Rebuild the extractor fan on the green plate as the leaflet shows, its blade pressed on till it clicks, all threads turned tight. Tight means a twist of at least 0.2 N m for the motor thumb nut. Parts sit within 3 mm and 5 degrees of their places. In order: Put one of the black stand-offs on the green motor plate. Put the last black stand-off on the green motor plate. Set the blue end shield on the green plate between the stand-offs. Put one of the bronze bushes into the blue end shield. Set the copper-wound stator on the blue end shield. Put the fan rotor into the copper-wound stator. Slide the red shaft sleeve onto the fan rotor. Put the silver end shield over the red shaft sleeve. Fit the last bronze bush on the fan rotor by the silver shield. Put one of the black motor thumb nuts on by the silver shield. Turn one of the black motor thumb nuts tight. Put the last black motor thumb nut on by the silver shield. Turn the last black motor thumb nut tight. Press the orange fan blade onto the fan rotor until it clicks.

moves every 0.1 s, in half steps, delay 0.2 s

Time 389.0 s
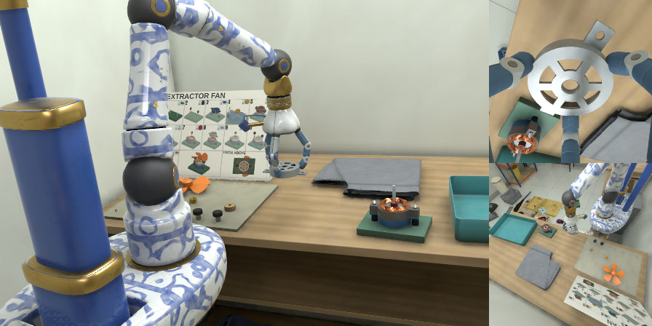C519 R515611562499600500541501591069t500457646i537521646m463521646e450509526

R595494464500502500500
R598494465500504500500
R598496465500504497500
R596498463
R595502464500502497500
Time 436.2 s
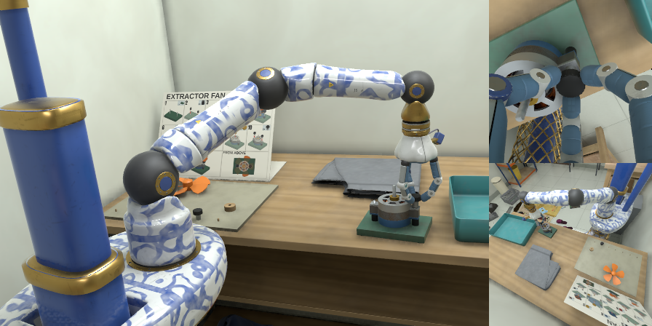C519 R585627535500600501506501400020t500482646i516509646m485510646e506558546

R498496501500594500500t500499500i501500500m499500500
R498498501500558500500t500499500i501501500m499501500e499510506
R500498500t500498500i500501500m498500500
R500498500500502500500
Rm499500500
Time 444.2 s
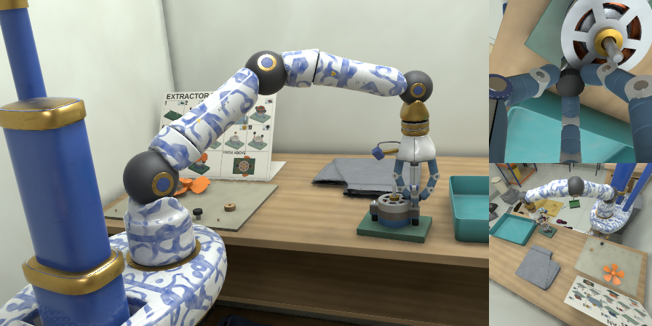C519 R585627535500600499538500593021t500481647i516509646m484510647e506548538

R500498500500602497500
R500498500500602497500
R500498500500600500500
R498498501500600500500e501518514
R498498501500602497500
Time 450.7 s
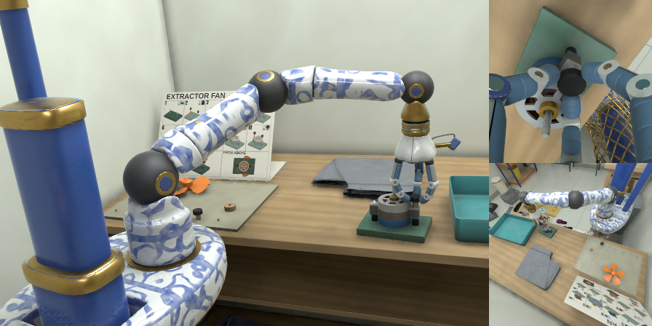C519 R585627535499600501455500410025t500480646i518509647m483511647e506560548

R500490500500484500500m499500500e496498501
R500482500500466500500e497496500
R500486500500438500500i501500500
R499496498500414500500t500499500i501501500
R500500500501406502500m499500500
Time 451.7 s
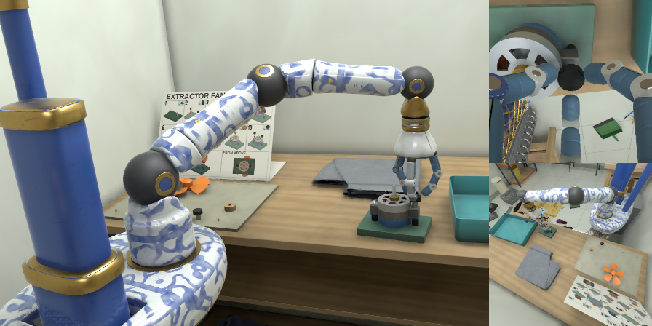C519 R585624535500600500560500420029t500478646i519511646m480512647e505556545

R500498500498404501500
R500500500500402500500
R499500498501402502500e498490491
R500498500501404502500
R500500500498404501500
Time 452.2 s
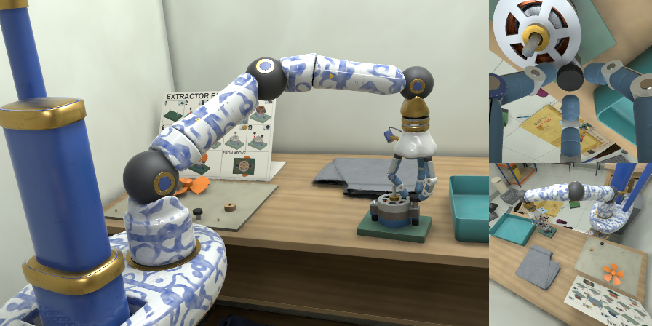C519 R585625535500600500600500502029t500477646i519511646m480512647e505552542

R500500500500402500500
R500498500501402502500e500488487
R500500500500408503500
R501510502500430500500
R500516500500454500500t500502500i498499500m502498500
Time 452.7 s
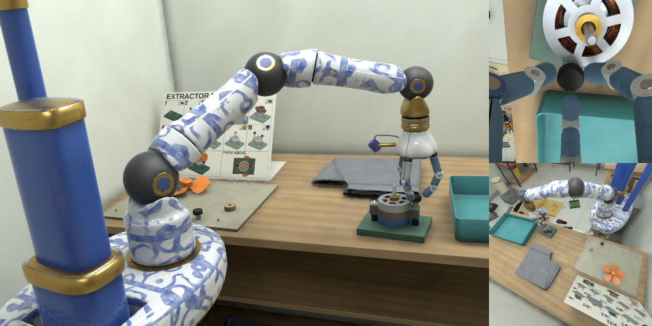C519 R585625535500600500558500581029t500477646i519511646m480512647e505549539

R498512501500474500500t500504500i497498500m504497500
R500504503500488500500t500504500i497498500
R500500503500498500500t500504500i496498500m505498500
R501500502500508500500t500499500i496498500m505498500
R501500502500522500500t500501499i501500500m501500499
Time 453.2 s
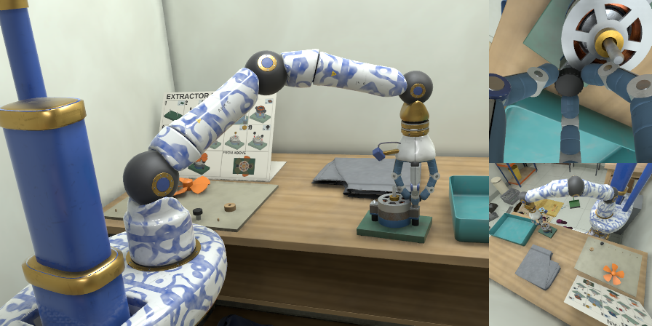C519 R585627535500600500529500596023t500479647i517510646m483509647e506548538

R500500500500534500500t500510496i490494495m511493494
R500500500500538500500t500520491i479489487m521487486e498508510
R500500500500538500500t500525487i472485480m527483480
R500498500500538500500
R498498501500538500500m524482481
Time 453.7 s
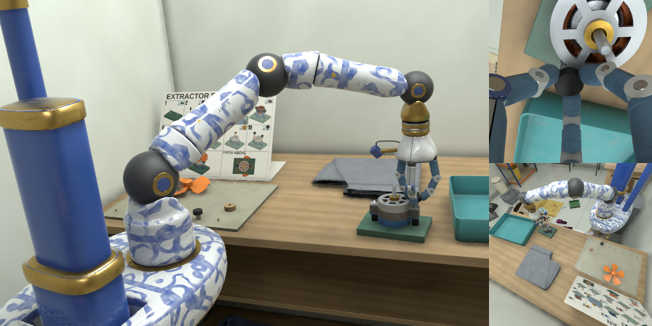C519 R586627535500600499553501585019t500481646i516508646m487509646e506549539

R498498501499540498500i472487481
R498498501499540498500m523481481
R500498503502538499500
R500498503502538499500
R498498501500538500500
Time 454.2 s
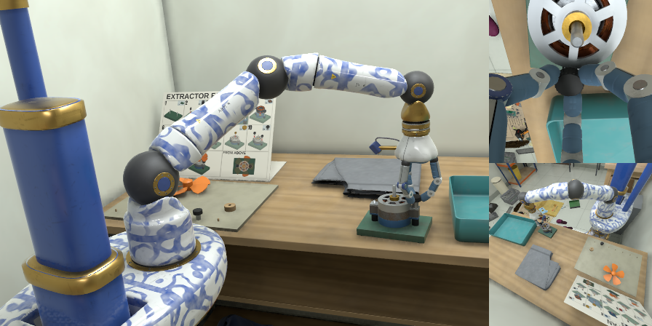C519 R586627535500600499580501560019t500481646i515507646m487510646e506551540

R500498503500538500500m523480481e499510508
R500498503502540499500
R500498503502536499500
R500498503500522500500i472488481m522479481
R500498503500508500500
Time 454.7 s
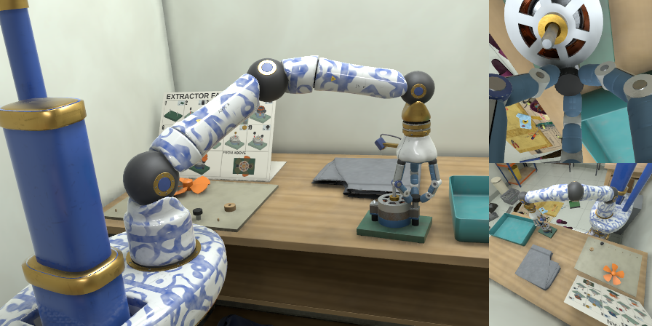C519 R586627534500600500596501527019t500481646i516507646m487510646e506553542

hold
hold
R500498503499516498500m522478481
R500498503499534498500
R500498503502540499500
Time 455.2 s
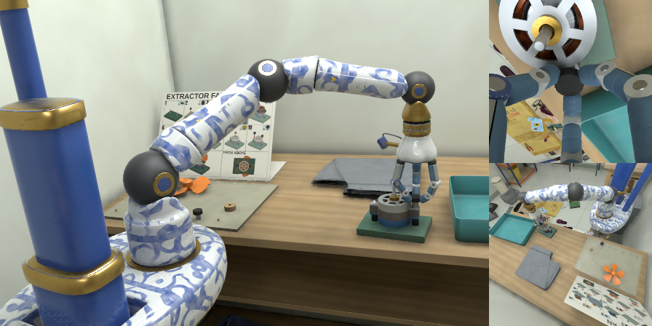C519 R586627534499600500598501519019t500481646i515507646m487509646e506553542

R500498503502536499500
R500498503500522500500t501523487i472489481m521477481
R500498503500508500500
hold
hold
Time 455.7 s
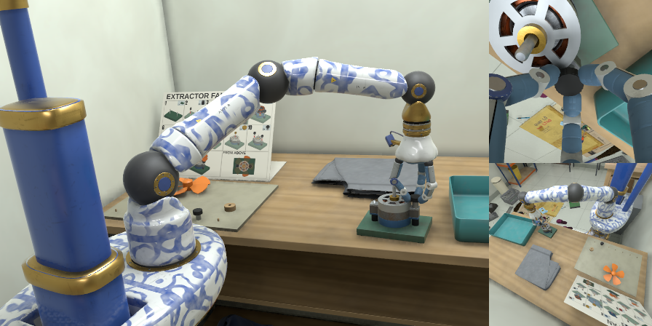C519 R586627534499600499600501492018t500481646i515507645m487509646e506554542

R500498503500518500500t501523487i471489481m520476481
R500498503500534500500
R500498503500538497500
R500498503500536497500e498506510
R500498503500524500500
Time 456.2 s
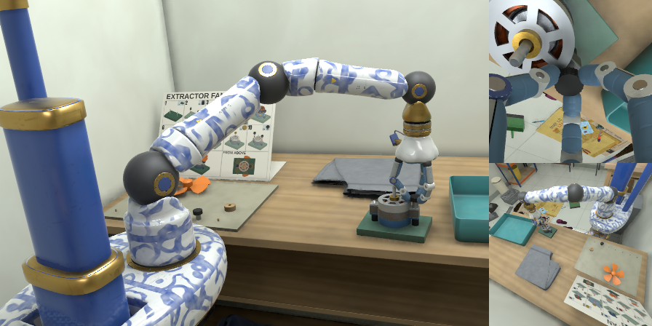C519 R586627534499600500597501476018t500481646i515507645m487509646e506554543

R500498503500510500500t501523487i471490481m520475481
hold
hold
R500496503500518500500t501523487m519474481
R500496503500534500500
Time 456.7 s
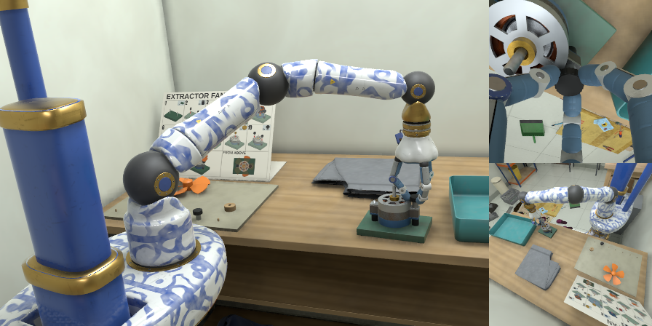C519 R586627534499600500593501463018t500481646i515507645m487509646e506555544

R500498503502540499500
R500498503500538497500
R500496503499524498500
Rt501523488i470492482m518472481
hold
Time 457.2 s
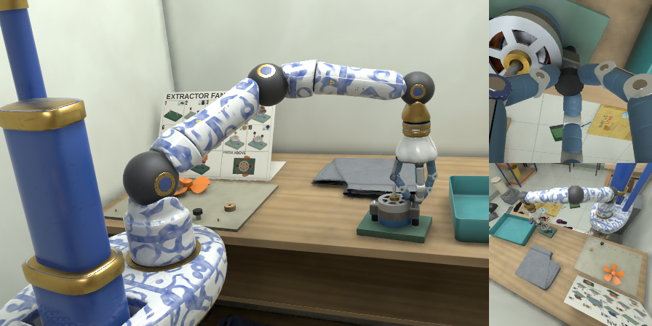C519 R585627534500600500579500439018t500481646i516507645m487510646e506556544

Rt501523487i470492481
R500498503500504500500t501523487
R500498503500518500500t501523487i470493481m518471480
R500498503502534499500t501523487
R500498503502540499500t501523487m517471480
R500496503500538500500t501523487m517470480
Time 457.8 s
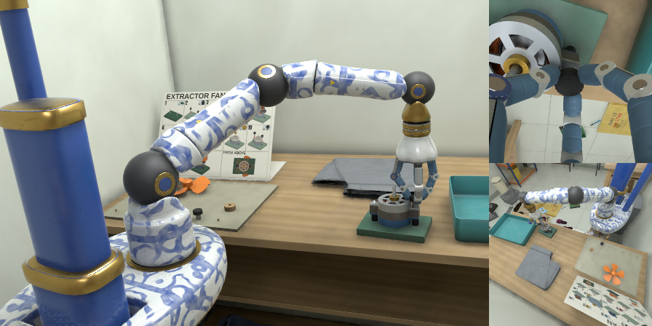C519 R585627534499600500573501432018t500481646i516507645m487510646e506556544

R500496503500526500500t501523487i469494481
Rt501523487
Rt502523488
Rt502523488
R500498503499506498500t502523488
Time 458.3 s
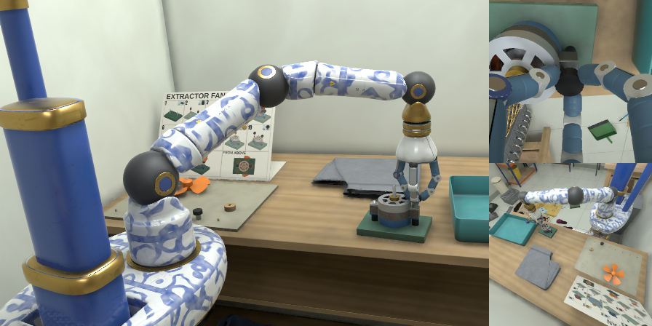C519 R585627534499600500557501418018t500481646i516507645m487510646e506557545

R500498503499518498500t502523487e499508508
R500498503500534500500t502523487i469495481
R498498501500540500500t502523487
R498496501502538499500t502523487m517468479
R498496501502526499500t502523487i468498481m517467479
Rt502523488i468499482
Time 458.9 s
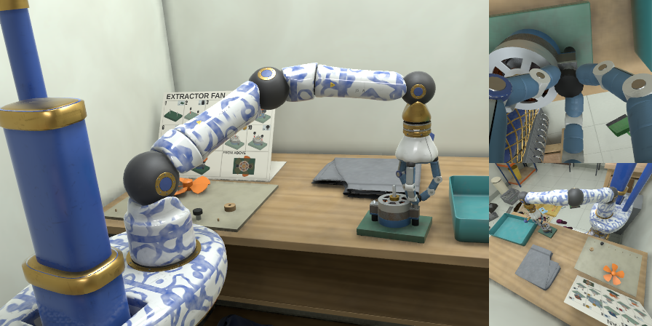C519 R586627534499600500540500408018t500482646i515505645m488512646e506558546

Rt502523488
Rt502522488i468500482
R497498500500506500500t502522488i468501482
R496498501499518498500t502522488
R496496501499530498500t502522488
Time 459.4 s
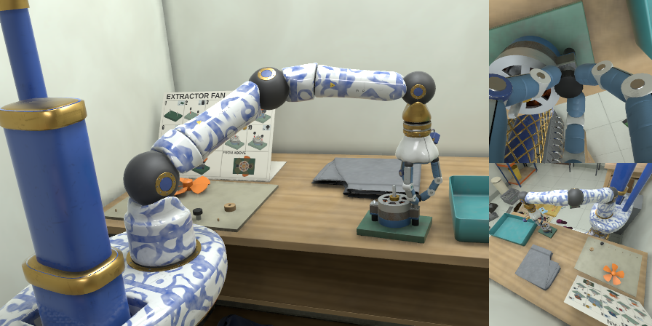C519 R586627534499600501530501405018t500482646i515504645m488513646e506558546

R496498501500524500500t502523488
Rt502522487i468500481
Rt502522487i468501481
Rt502522487
Rt502517491i474498486m515473484
Rt500506498i492499497m506493497
Rt500499500i500501500m499500500
Rt500498500i500501500
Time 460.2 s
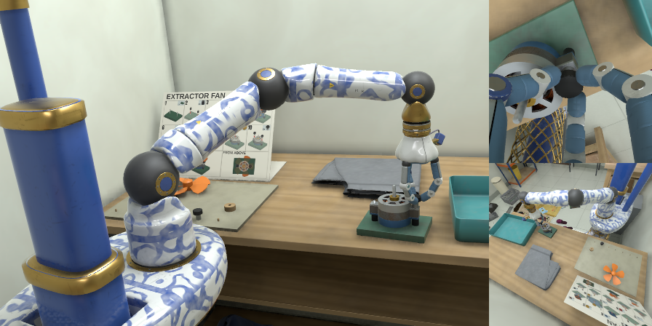C519 R586627534500600500516500401018t500482646i514506645m489514646e506558546

Rt500498500i500501500m497499500
Rt500498500i500502499m497499500
hold
Rt500500499m498499500
R500494500t500501500
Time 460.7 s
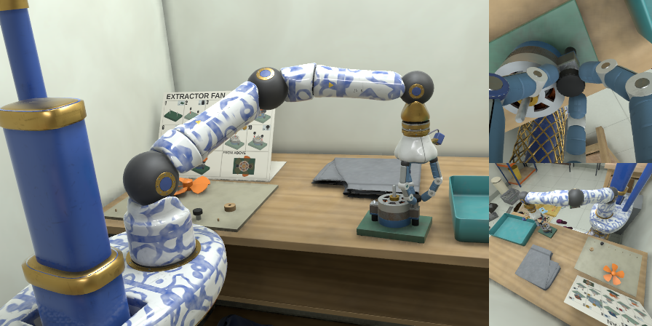C519 R585627535500600500515500401025t500479646i518507646m487516646e506558546

R500474500i498501499
R497452500t500498501i500501500m498501500
R483450504495490494500i502502500m496501500e470472520
R469460510491478486500t500497500i504502501m495499500e444464545
R459470516489472483500t500497500i503503501m495498500
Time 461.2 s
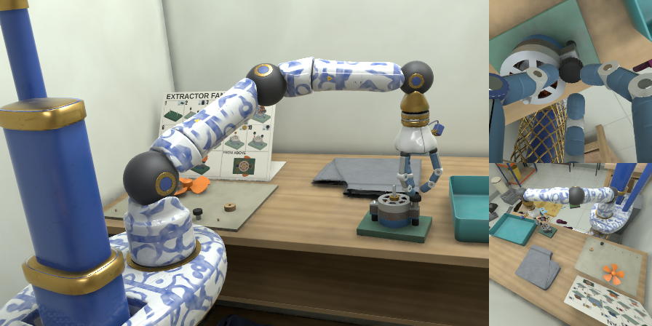C519 R585620534501600500516500401026t500479646i517509645m485515646e505556546

R453480515486472483500i502502501
R451486516483472483500m498499500
R451488516481474482500m499499500
R451490516479474484500
R453492518479474484500e413494539
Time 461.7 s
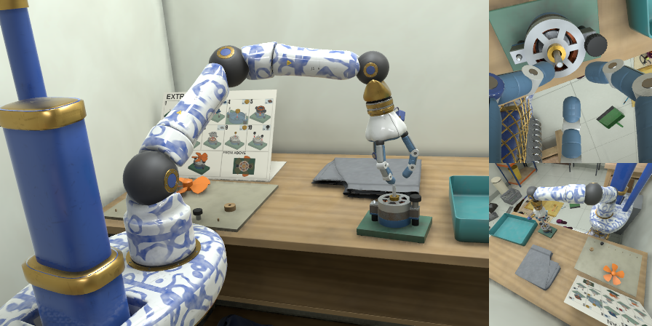C519 R573614538519598490539483410033t500475646i521512646m479513646e485545559

R454492517479476484500e414500537
R453494518477476485500
R451496516476476486500
R451498516474476487500
R450498518476476489500
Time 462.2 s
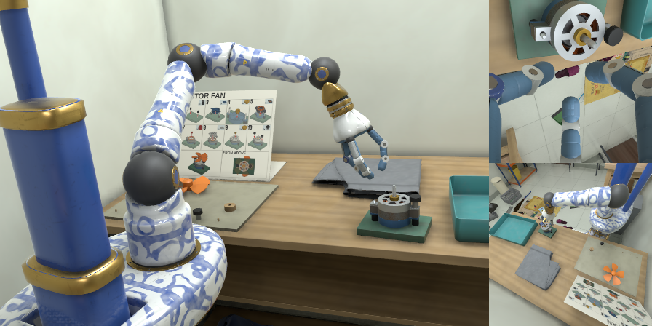C519 R561611542539590478555459427033t500475646i521512646m479513646e460542569

R450498518476476489500
R450498518474476490500
R448498519472478491500e415538515
R447500517471478493500
R445502519471478496500
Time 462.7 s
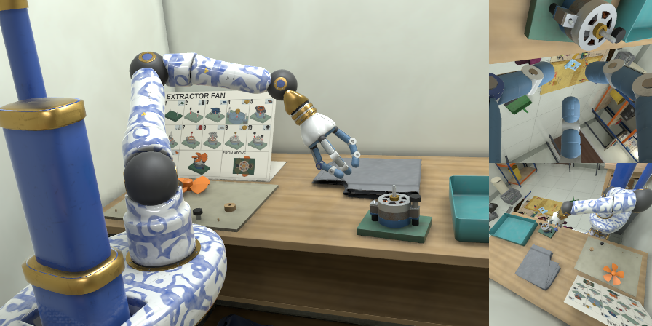C519 R547610547555578469563437454033t500475646i521512646m479513646e436546573

R445502519470478498500
R445500519472478500500
R441502519471478503500
R440502518471480503500
R440502521471480506500
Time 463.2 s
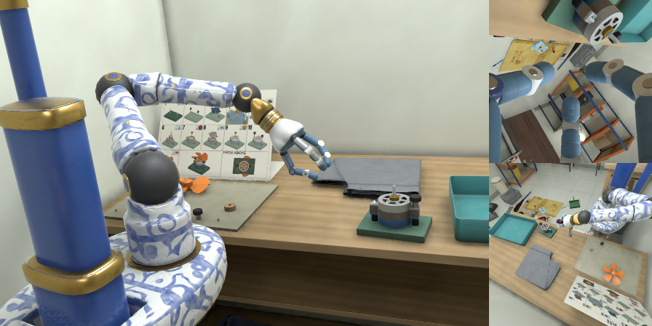C519 R531610552566566463567427487033t500475646i521512646m479513646e413556573

R440504521472478510500
R438504519474478513500
R438504519475480517500
R440504521478480520500e461492465
R442506521479478522500e468484464
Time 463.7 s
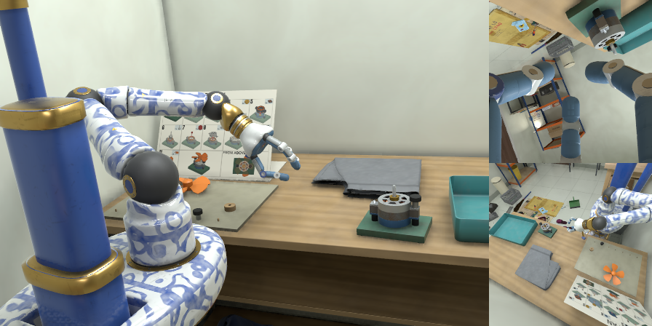C519 R514611557569561461571433521033t500475646i521512646m479513646e394562565

R444506520482478522500
R445506519483478524500
R445506519486478527500
R445508519489478527500
R449508516491478528500
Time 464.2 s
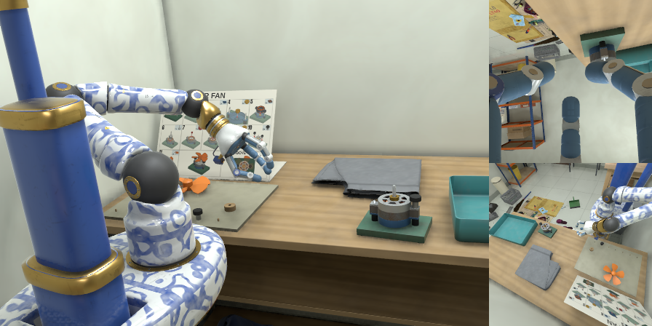C519 R497613562564568463575455548033t500475646i521512646m479513646e385556554

R451508516491478528500
R454508517494478528500
R453510515496478529500
R454512514497478528500
R457512514500478528500
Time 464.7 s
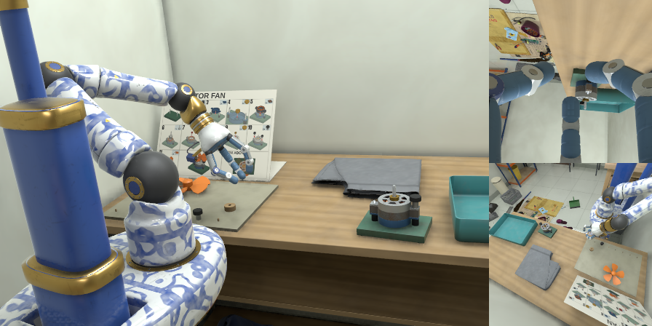C519 R482615567552580470571479567033t500475646i521512646m479513646e386542543

R457512514500478528500e526456471
R457512514500476528500e530458473
R457514514503474529500e536456471
R459516513506474529500e540454473
R460518512506476526500e544458478
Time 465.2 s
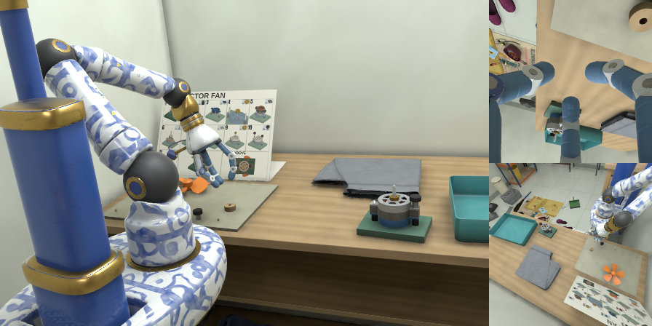C519 R469619571535591479556497583033t500475646i521512646m479513646e392530535

R462520513506476526500e548462479
R462522513507474525500e550464482
R465526511509474524500e552466488
R468532508509474524500e556472496
R474536509510472522500e557480503
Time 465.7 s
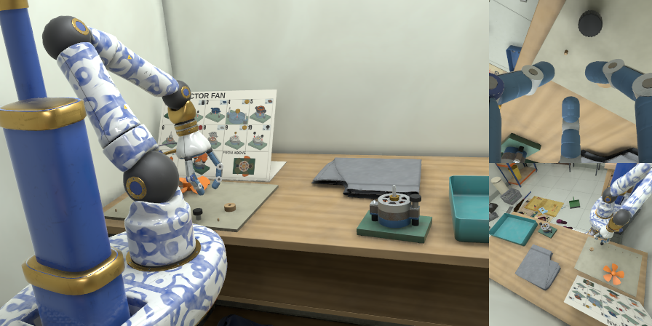C519 R458625575516598491534503594033t500475646i521512646m479513646e404519529

R484532505510478518500
R491524502507484512500
R496512501
R500502500501498502500
hold
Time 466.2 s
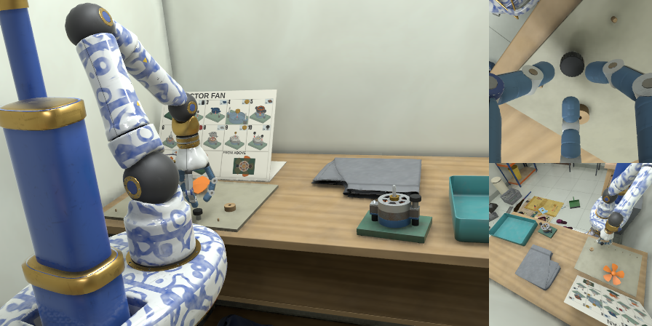C519 R452633576501600500514500599033t500475646i521512646m479513646e417514530

R500500500
R500502500
R498516501
R497528500t500502500i498499500m502499500
R497532500t500504500i497498500m504498500
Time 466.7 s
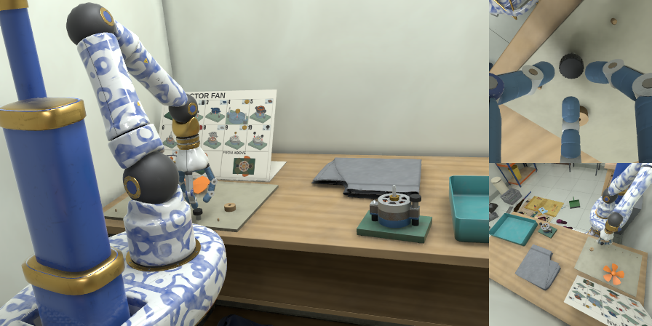C519 R452634576501600500514500599033t500475646i521512646m479513646e417514530

R500528500i496498500
R502516499t500504500i496498500m504497500
Rt500504500i496498500m504497500
Rt500504500
Rt500501500i497498499m503498499
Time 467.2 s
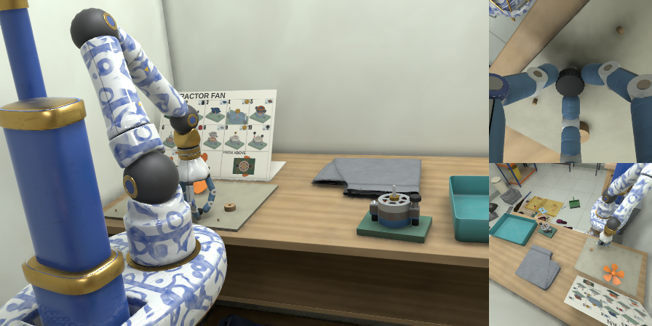C519 R452641576501600500514500599024t500480646i517510646m483510646e417517536

Rt500505497i492495496m508495496
Rt500509495i487493493m513493493
R500496500498498501500t500510495i487493493
R504480499m512493493
R510462497500494500500
